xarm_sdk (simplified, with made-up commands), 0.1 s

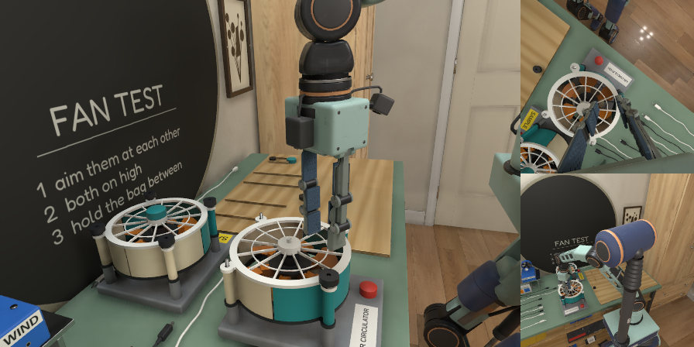R 399 322 192, 0 0 -100, -78 62 0, 39. Base. Camera 321 748 442, 35 -87 -36, -94 -35 -6
arm.set_servo_cartesian([399.4, 321.5, 191.8, 179.9, 0.2, -128.5])
arm.set_gripper_position(243)
base.move(0.0, 0.0, 0.0)

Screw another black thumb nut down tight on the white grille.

arm.set_servo_cartesian([414.9, 272.0, 189.8, 179.9, -0.3, -112.0])
